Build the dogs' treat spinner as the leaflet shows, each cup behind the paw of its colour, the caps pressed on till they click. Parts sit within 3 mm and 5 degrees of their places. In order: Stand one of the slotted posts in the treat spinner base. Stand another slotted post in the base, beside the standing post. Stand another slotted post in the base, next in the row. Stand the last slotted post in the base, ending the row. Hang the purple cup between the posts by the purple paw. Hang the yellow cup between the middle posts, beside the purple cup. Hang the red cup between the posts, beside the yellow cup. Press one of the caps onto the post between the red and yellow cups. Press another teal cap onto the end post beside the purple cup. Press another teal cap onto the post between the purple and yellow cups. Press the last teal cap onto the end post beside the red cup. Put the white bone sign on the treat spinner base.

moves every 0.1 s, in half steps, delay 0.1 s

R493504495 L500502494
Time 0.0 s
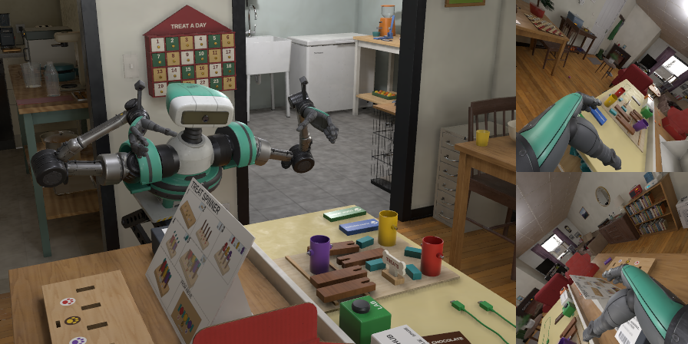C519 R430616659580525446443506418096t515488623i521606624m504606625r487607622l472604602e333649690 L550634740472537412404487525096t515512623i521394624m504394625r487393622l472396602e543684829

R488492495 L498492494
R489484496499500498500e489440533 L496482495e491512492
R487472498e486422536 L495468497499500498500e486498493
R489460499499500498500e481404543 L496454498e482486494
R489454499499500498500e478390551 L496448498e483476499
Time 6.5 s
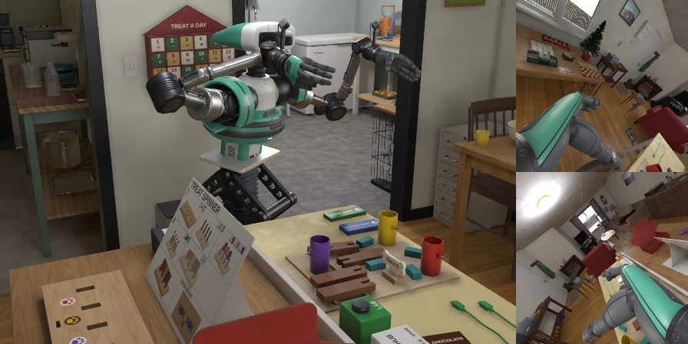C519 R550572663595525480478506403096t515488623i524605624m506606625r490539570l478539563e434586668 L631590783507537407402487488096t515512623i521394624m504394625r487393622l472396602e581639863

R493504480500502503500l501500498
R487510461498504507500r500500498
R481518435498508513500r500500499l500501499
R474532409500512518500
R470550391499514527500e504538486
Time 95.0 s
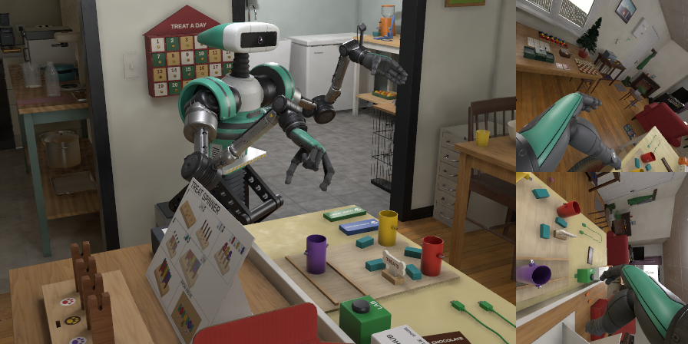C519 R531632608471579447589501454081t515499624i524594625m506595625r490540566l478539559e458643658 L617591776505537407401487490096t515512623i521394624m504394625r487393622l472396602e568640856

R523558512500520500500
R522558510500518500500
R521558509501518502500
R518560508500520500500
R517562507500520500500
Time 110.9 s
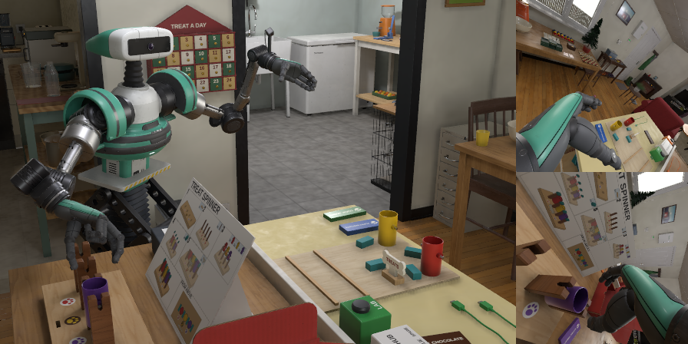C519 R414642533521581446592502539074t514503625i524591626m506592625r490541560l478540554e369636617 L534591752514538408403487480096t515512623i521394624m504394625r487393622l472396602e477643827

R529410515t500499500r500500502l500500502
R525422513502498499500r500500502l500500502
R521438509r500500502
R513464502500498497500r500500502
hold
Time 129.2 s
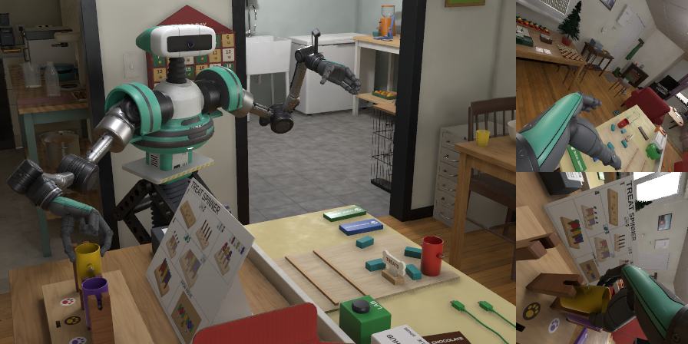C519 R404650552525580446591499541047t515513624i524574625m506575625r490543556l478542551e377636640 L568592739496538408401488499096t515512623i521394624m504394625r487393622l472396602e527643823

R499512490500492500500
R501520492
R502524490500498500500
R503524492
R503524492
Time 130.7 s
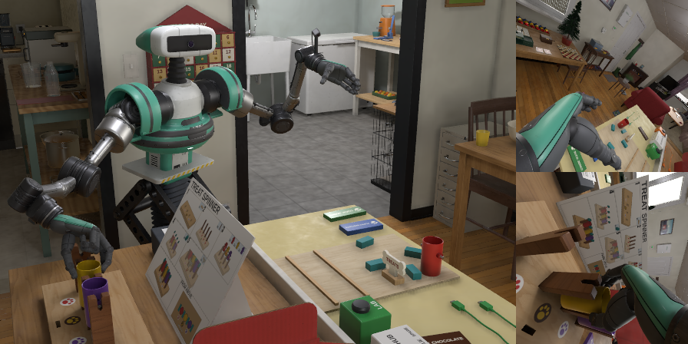C519 R404661551528579446589500545047t514512624i524574626m506575625r490543556l478542551e378638640 L568592739496538408401488499096t515512623i521394624m504394625r487393622l472396602e527643823

R503500492
R505490493t503522497
R505480493
R503476492
R502474493
R503476492
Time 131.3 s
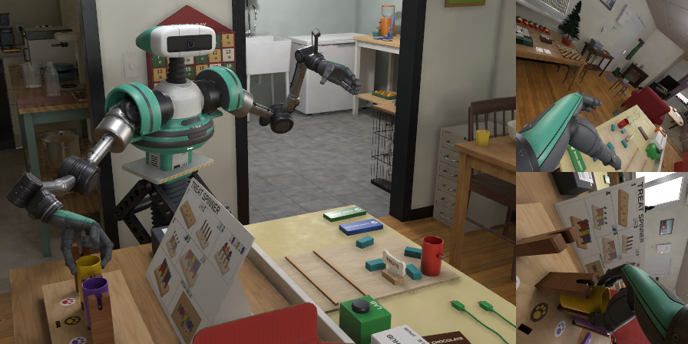C519 R404657552527580446589500545047t516512624i524574626m506574625r490543556l478542551e378637640 L568592739496538408401488499096t515512623i521394624m504394625r487393622l472396602e527643823

R503476492
R503478492
R502482493
hold
hold
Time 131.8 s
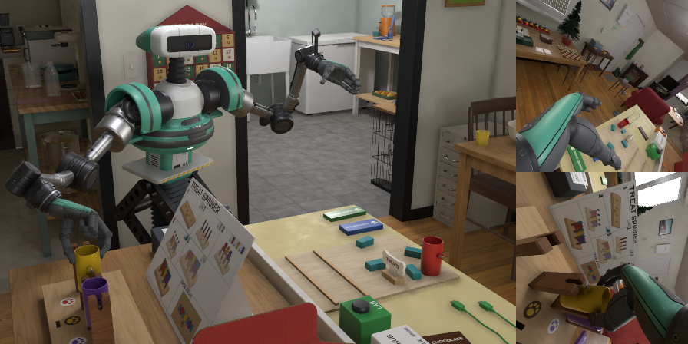C519 R404651552527580446589500545047t516512624i524574626m506574625r490543556l478542551e377634639 L568592739496538408401488499096t515512623i521394624m504394625r487393622l472396602e527643823

hold
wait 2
R505504490
R504508489
R504516489
R503522492
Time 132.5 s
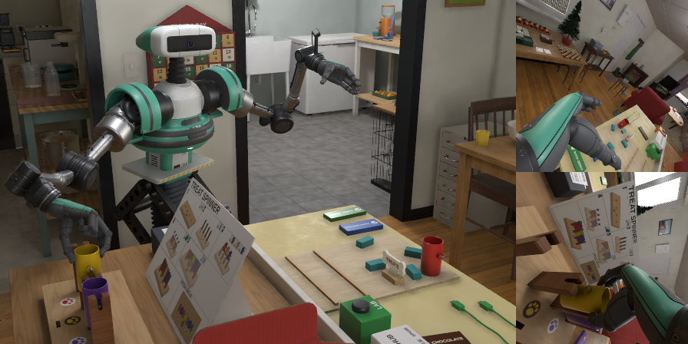C519 R404651551528580446589500545047t516512624i524574626m506574625r490543556l478542551e377634639 L568592739496538408401488499096t515512623i521394624m504394625r487393622l472396602e527643823

R503526492
R503524492
R503526492
R503528492
R503528492
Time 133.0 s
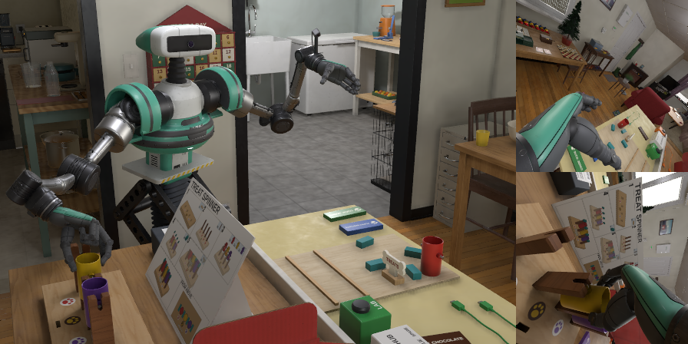C519 R404657551528580446589500545047t516512624i524574626m506574625r490543556l478542551e378636640 L568592739496538408401488499096t515512623i521394624m504394625r487393622l472396602e527643823

R503522492
R503518492
R502512493
R502508493
R503506492
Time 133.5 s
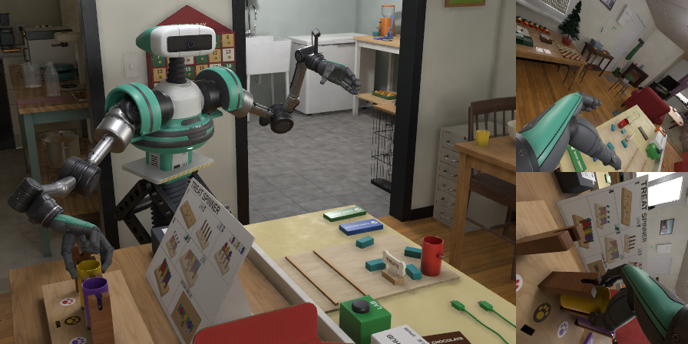C519 R404661551528579446589500545047t516512624i524574626m506574625r490543556l478542551e378638640 L568592739496538408401488499096t515512623i521394624m504394625r487393622l472396602e527643823

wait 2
R503504492t501517498i499491498m500493498
R503502492t500506500i500497500m500497500
Rt500499500i500501500m500501500
R503498492t500499500i500502500
R503480492t500499500i500502500m500502500
R503456492t500498500i500502500m500502500
R511428491502504499500t500495500i500507500m500507500r500499501l500499501
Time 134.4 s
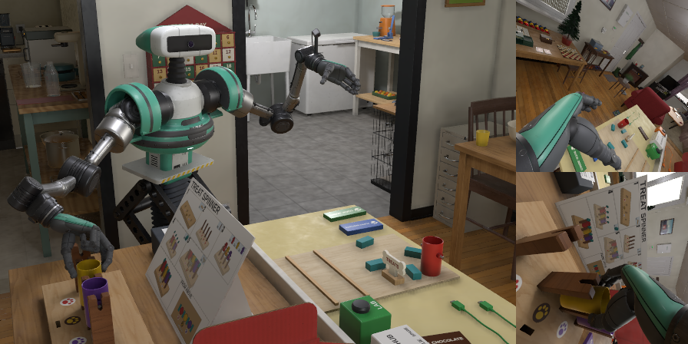C519 R404659551527580446589500545051t516510625i525576626m506576625r490543556l478542551e378637640 L568592739496538408401488499096t515512623i521394624m504394625r487393622l472396602e527643823

R520408493502506499500t500491500i499513500m500512500r500500503
R535396491500508500500t500487500i499517500m500516500r500499504l500498503
R543396489500508500500t500491500m500513500r500499503l501498506
R548400488500508500500t500497500r500497504l501499504
R548408488502506499500r500498504
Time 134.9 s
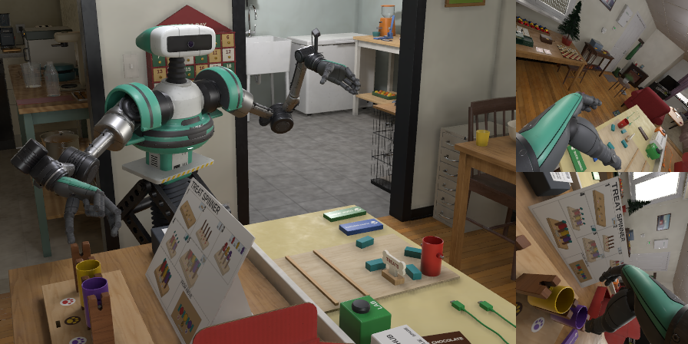C519 R409636551524580445592500540081t515497625i524594626m507593626r490542560l478540554e379629637 L568592739496538408401488499096t515512623i521394624m504394625r487393622l472396602e527643823

R543422489500506497500l500500502
R535438488500506497500r500500502
R522466489500504500500r500500502
R509488489500502500500r500500502l501500501
hold
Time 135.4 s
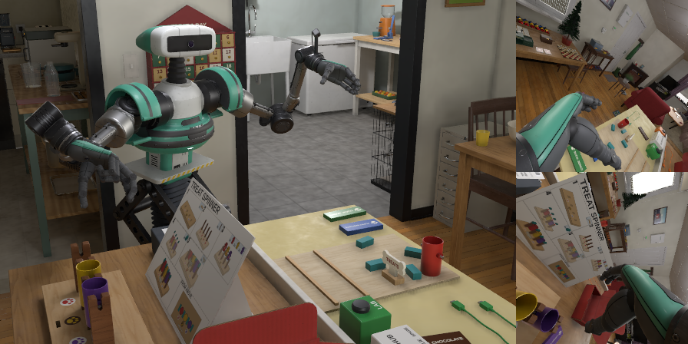C519 R419617550521580443593500535082t515498625i524595626m507595626r490540564l478540558e384620633 L568592739496538408401488499096t515512623i521394624m504394625r487393622l472396602e527643823

R499502490
Rl500499501
hold
hold
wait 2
B501502501
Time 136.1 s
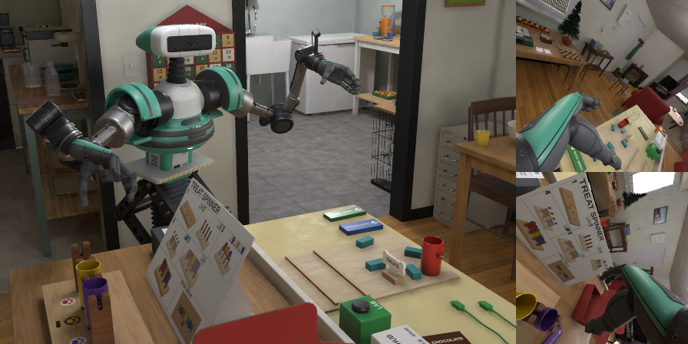C519 R418617550521580443594500535082t515498625i524595626m507595626r490540566l478539560e384620633 L568592739496538408401488499096t515512623i521394624m504394625r487393622l472396602e527643823

B505508504
R503502492 B511517509
B517527515
B523536519
B527544523
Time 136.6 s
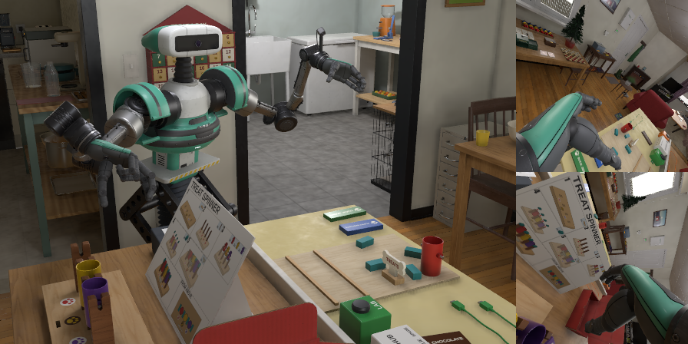C519 R432618553524580444592499538082t515498625i524595626m507595626r490540566l478539560e393620634 L576591746499538408401488496096t515512623i521394624m504394625r487393622l472396602e532643828

B531550526
B534555529
B537558531
R472510471 B537560533
B536560533
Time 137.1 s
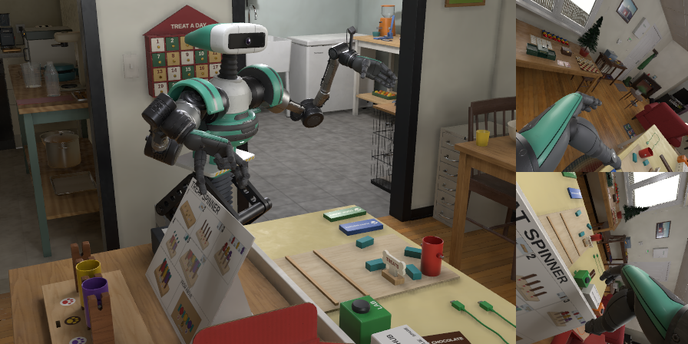C519 R485617567528580446588500547082t515498625i524595626m507595626r490540566l478539560e433619643 L609592774508537408402487486096t515512623i521394624m504394625r487393622l472396602e554641849

B536560533
R512494492 B536558532
L507502496 B534555529
R501500480 B530549526
B525542522
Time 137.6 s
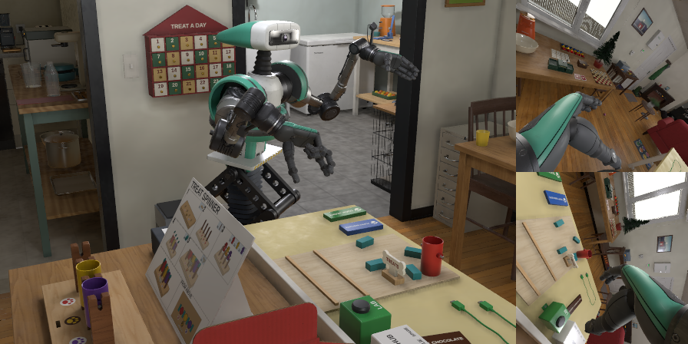C519 R537617587534580450582501557082t515498625i524595626m507595626r490540566l478539560e478619656 L638592806518538409404487476096t515512623i521394624m504394625r487393622l472396602e575641875

B521533518
L498496489 B516524513
B510515509
hold
hold
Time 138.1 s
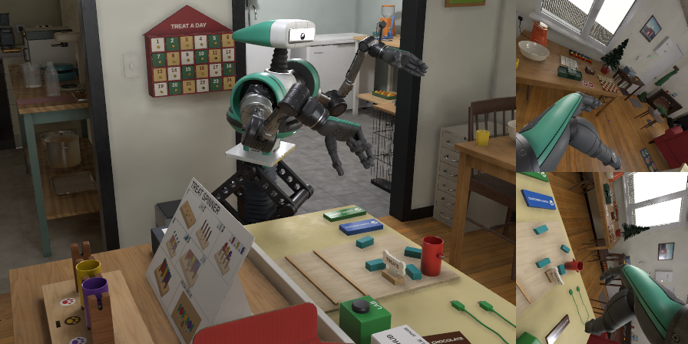C519 R560617598536580452579501561082t515498625i524595626m507595626r490540566l478539560e501618666 L650592822523538410405487471096t515512623i521394624m504394625r487393622l472396602e585641890

hold
hold
hold
hold
hold
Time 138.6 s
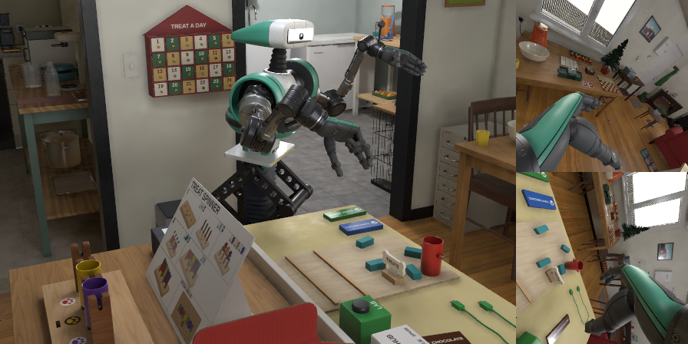C519 R559617597537580452579500561082t515498625i524595626m507595626r490540566l478539560e501618666 L648592821523538410405487471096t515512623i521394624m504394625r487393622l472396602e585641890

hold
R508502485 L501498492
R533512492500504500500
R564522500500508500500
R590536507500510500500
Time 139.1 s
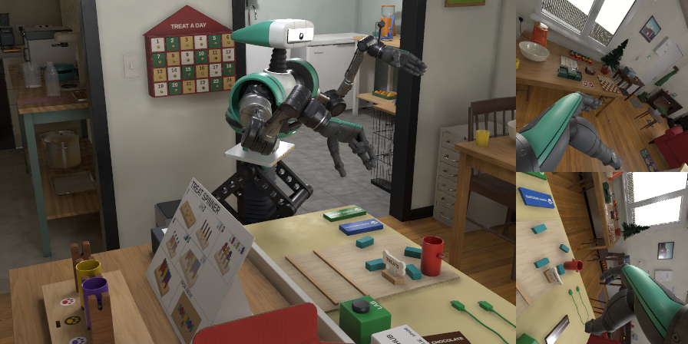C519 R563619598536580451580500559082t515498625i524595626m507595626r490540566l478539560e502619666 L648592822523538410405488471096t515512623i521394624m504394625r487393622l472396602e585641890

R603544509500510500500 L505500493
R607552511500510500500
R604554510500510500500
R601558510500510500500
R599562510502510499500
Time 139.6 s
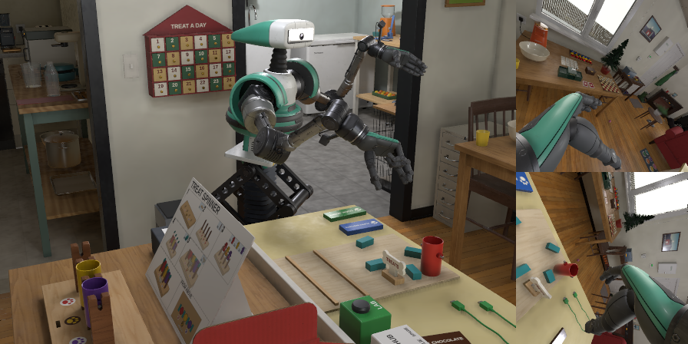C519 R587630603531580448585501552082t515498625i524595626m507595626r490540566l478539560e511627669 L648592822523538410405487471096t515512623i521394624m504394625r487393622l472396602e585641890

R596570510502508499500
R590576509500508500500
R579584506500508500500
R569586504499508498500
R552584500499508498500
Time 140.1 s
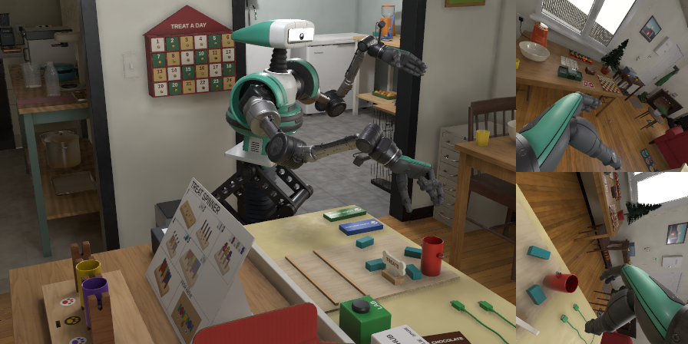C519 R609649608526580446589501545082t515498625i524595626m507595626r490540566l478539560e523633674 L648592822523538410405487471096t515512623i521394624m504394625r487393622l472396602e585641890

R539578496498508501500
R522568492500506500500
R515556490500504500500
R509534489
R506516489
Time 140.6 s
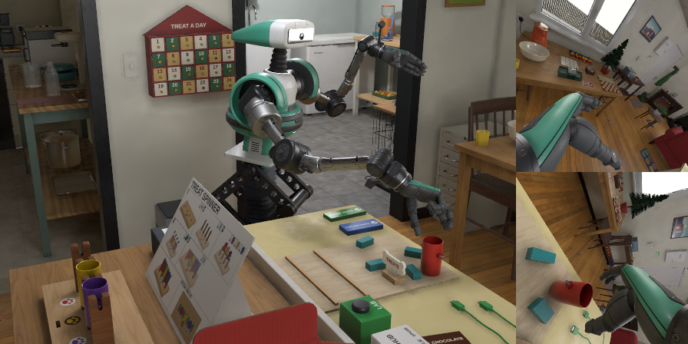C519 R615665609524580445592501540082t515498625i524595626m507595626r490540566l478539560e526639678 L648592822523538410405487471096t515512623i521394624m504394625r487393622l472396602e585641890

R504506489
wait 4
R505504488
hold
R505506488
R505506488
hold
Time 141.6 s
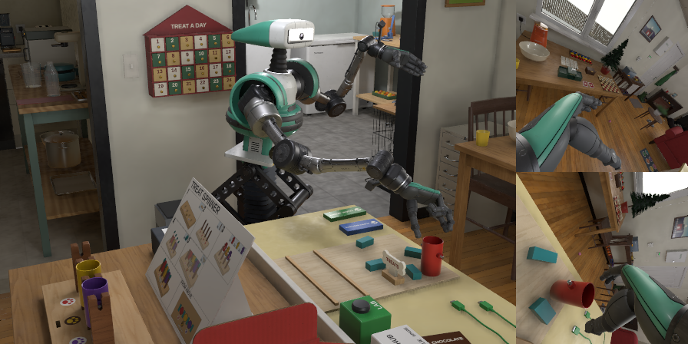C519 R615666609524580444591501540082t515498625i524595626m507595626r490540566l478539560e526639678 L648592822523538410405487471096t515512623i521394624m504394625r487393622l472396602e585641890

R506510489t500504500i500497500m500495500
R508524491
R509534492i500497500
R509538492t499503500i500497500m500495500
R508534491499500498500t499503500i500497500m500495500
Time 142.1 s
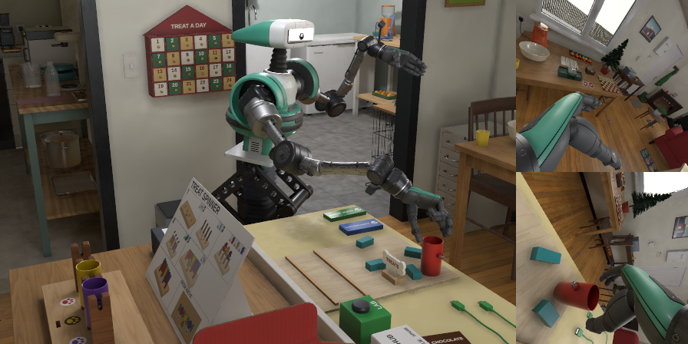C519 R615670609524580444591501540074t516502625i524592626m506591626r490540566l478539560e527640678 L648592822523538410405487471096t515512623i521394624m504394625r487393622l472396602e585641890

R506532489t500503500i500497500m500495500
R505528488t500503500i500497500m500495500
R505524488t500503500i500497500m500495500
R507520486t500503500i500497500m500495500
R507516486t500503500i500497500m500495500
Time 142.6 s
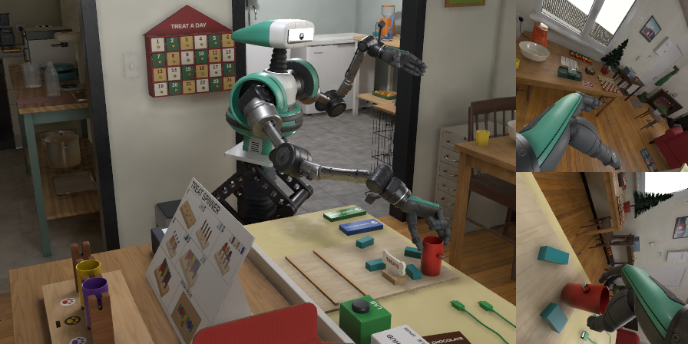C519 R616676610524579444591501540063t515506625i524587626m506583626r490540566l478539560e527642680 L648592822523538410405487471096t515512623i521394624m504394625r487393622l472396602e585641890

Rt500503500i500497500m500495500
R505508488t500503500i500496500m500494500
Rt500503500i500496500m500494500
Rt500504500i500496500m500494500
Ri500496500m500499500
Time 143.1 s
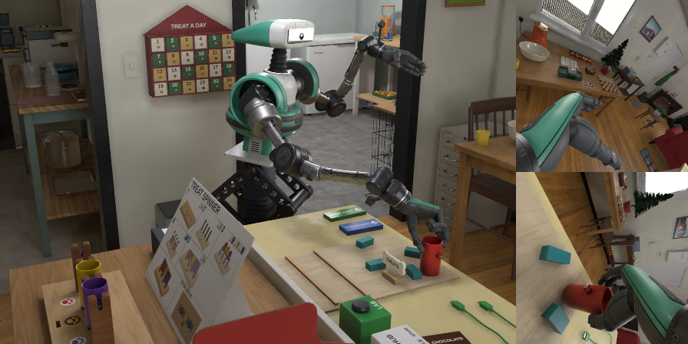C519 R616677610524579444591501540053t515510625i524582626m506575626r490540566l478539560e527642680 L648592822523538410405487471096t515512623i521394624m504394625r487393622l472396602e585641890

Rt500499500i500495500
Ri500495500
R505504488i500494500
R505502488i500494500
R505498488i500494500
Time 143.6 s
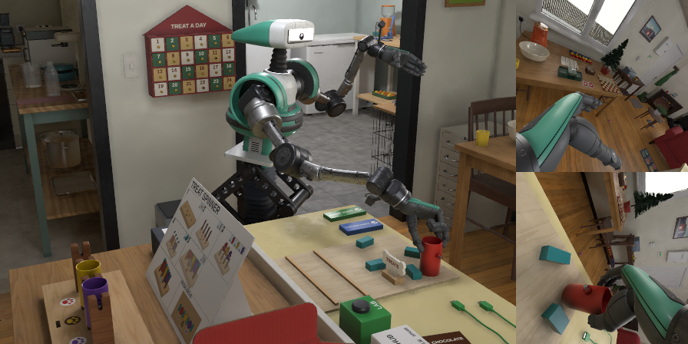C519 R616677610524579444591501540051t515509625i524575626m506575626r490540566l478539560e527643680 L648592822523538410405487471096t515512623i521394624m504394625r487393622l472396602e585641890

R505490488t500508500i500497499m500496499l501500499
R505482488t501517498i499495498m500492497r500500497l501500497
R505476488t501524497i499492498m500490497
R505474488t501521497i499490498r500500497
R498464489t501521497i499487498m499489497r500500497l501501497
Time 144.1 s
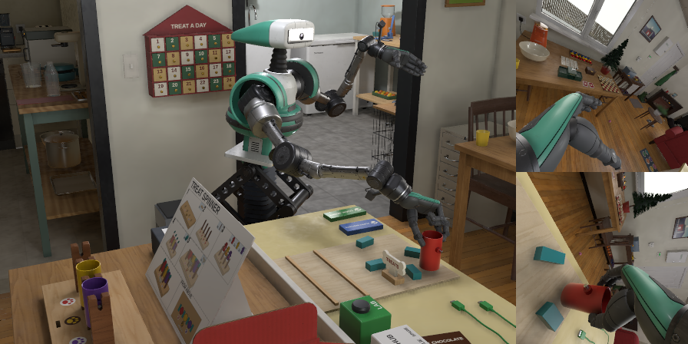C519 R616672610524579444591501540047t515512624i524574625m507573625r490540563l479539557e526642679 L648592822523538410405487471096t515512623i521394624m504394625r487393622l472396602e585641890

R485446489501498502500
R467430486501496502500r500500497
R453422485r500501497l500500498
R443420486500496500500
R440420486500496500500t501522497r500501497l500500498
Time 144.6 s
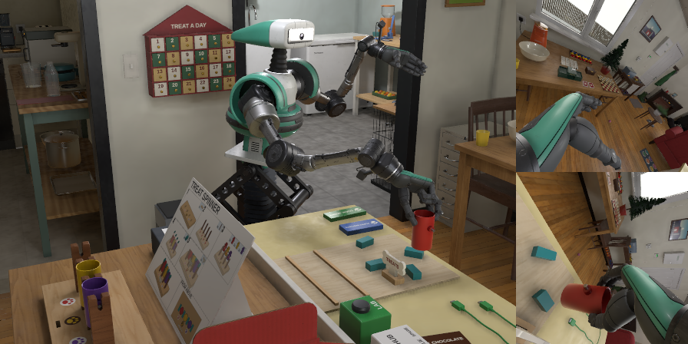C519 R608655609525579444591501542046t515511624i524573626m506572625r490540559l479540554e521639676 L648592822523538410405487471096t515512623i521394624m504394625r487393622l472396602e585641890

R437422486
R434424485501496502500
R433424484r500501499l500501499
R433422484503496500500
R434424485
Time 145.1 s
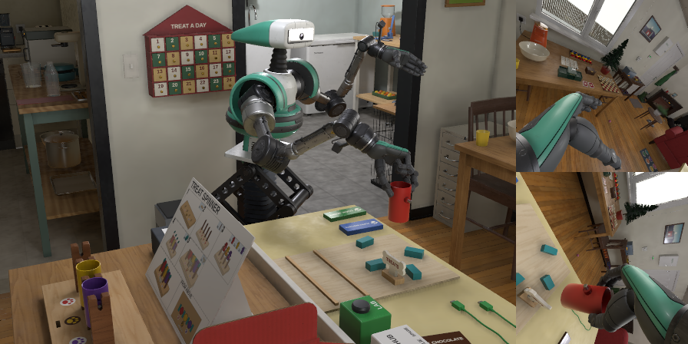C519 R590635607526579445589501545046t515511624i524573626m506572625r490541557l479540552e510635671 L648592822523538410405487471096t515512623i521394624m504394625r487393622l472396602e585641890

R433422484500496500500r499501499l500501499
R435424483500496500500
R435424483
R437428486503498500500
R442432484501496502500
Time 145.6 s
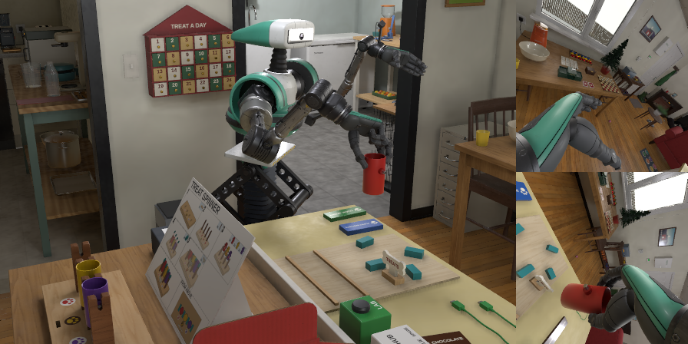C519 R572615605528579446588501547046t515511624i524573626m506572625r490542556l478542551e503626668 L648592822523538410405487471096t515512623i521394624m504394625r487393622l472396602e585641890

R449438484500496500500
R457446484
R470462486
R488482489
hold
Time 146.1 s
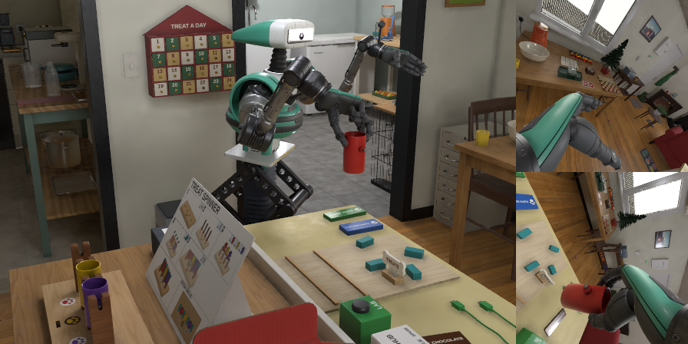C519 R561601604529579446587501549046t515511624i524573626m506572625r490542556l478542551e500617666 L648592822523538410405487471096t515512623i521394624m504394625r487393622l472396602e585641890

hold
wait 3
B498497498
B495491493
B490484487
B486478482
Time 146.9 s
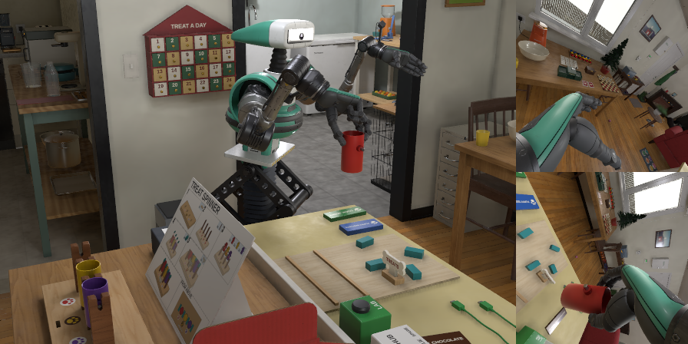C519 R559601603529579446587501549046t515511624i524573626m506572625r490542556l478542551e497617665 L648592820522538410405487471096t515512623i521394624m504394625r487393622l472396602e584641889

R496502483502498499500 B482472478
R497500487 B480467474
B477462470
B474459467
B472457465
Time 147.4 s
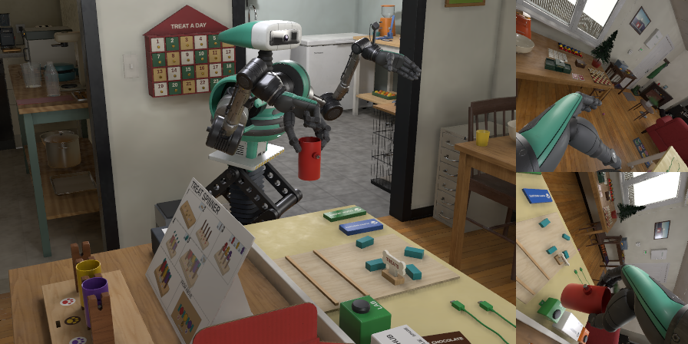C519 R528601590525579444591501542046t515511624i524573626m506572625r490542556l478542551e473616656 L635592798515538408403487479096t515512623i521394624m504394625r487393622l472396602e578641872

B471456464
B471454463
Rt500522497m501490498r500501500 B471454463
B472456465
B474459467
